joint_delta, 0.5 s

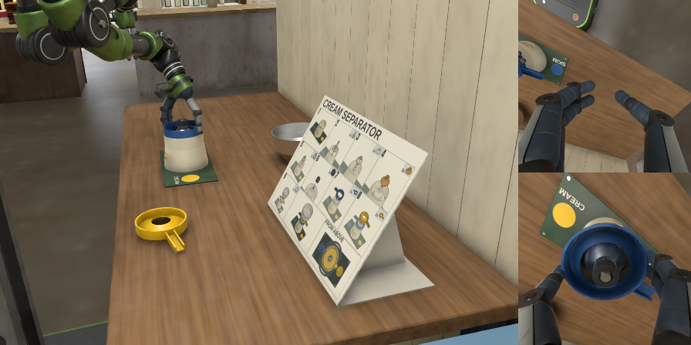R joints -55 30 50 -37 -93 -70, 437 175 127, -1 0 -100, -61 79 1, 109, tips 0 -63 146, 12 63 147, -12 63 146. L joints 36 -4 125 -39 -103 -124, 326 481 302, 0 0 -100, -30 95 0, 28, tips 0 23 145, 12 -22 147, -12 -22 147. Torso joints 814. Base. Camera 245 -1206 545, 27 88 -39, 95 -31 -4

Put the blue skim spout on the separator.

R501496511499497491506t500496500i500503500m500503500 L500500500500500500499t500499500i500500500m500500500 B500500500
